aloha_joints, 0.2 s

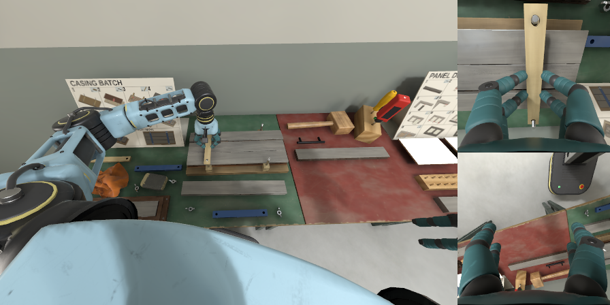R joints 81 121 -62 139 109 -99 -69, 244 -403 291, 0 0 -100, 0 100 0, 112, tips 19 -66 131, 19 66 131, -19 66 131, -19 -66 131. L joints 59 47 -70 103 70 -94 -20, 452 202 101, -4 3 -100, -30 95 4, 18, tips 19 18 130, 19 -17 130, -19 -17 130, -19 18 130. Torso joints 733. Base. Head 16 58. Camera 117 18 618, 51 15 -85, 27 -96 0
[1.033, 0.823, -1.217, 1.797, 1.227, -1.645, -0.357, 0.16, 0.019, 0.018, 0.130, 0.019, -0.017, 0.130, -0.019, -0.017, 0.130, -0.019, 0.018, 0.130, 1.411, 2.108, -1.081, 2.429, 1.897, -1.733, -1.202, 1.00, 0.019, -0.066, 0.131, 0.019, 0.066, 0.131, -0.019, 0.066, 0.131, -0.019, -0.066, 0.131, 0.733, 0.000, 0.000, 0.000, 0.278, 1.013]

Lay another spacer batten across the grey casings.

[1.028, 0.826, -1.218, 1.800, 1.220, -1.636, -0.357, 0.03, 0.019, 0.007, 0.126, 0.019, 0.003, 0.122, -0.019, 0.003, 0.122, -0.019, -0.001, 0.121, 1.410, 2.104, -1.080, 2.428, 1.896, -1.734, -1.200, 1.00, 0.019, -0.066, 0.131, 0.019, 0.066, 0.131, -0.019, 0.066, 0.131, -0.019, -0.066, 0.131, 0.733, 0.000, 0.000, 0.000, 0.279, 1.013]
